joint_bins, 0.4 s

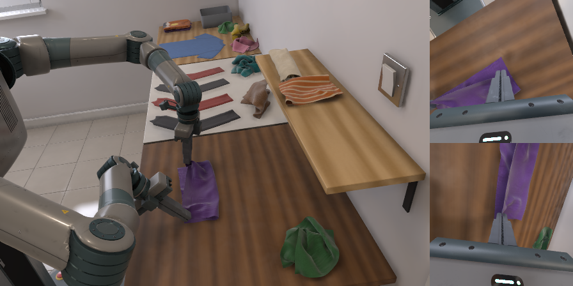R joints 70 29 -108 125 -157 83 16, 545 -70 783, 57 8 -81, 82 0 58, 2. L joints 78 33 -96 98 -95 86 -135, 562 174 808, -16 6 -99, 34 94 0, 2. Torso joints 707. Base. Camera 643 -810 1528, 2 83 -56, 99 -10 -11

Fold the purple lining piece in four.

128 128 128 128 128 128 128 1 137 125 133 123 137 137 125 10 128 128 128 128
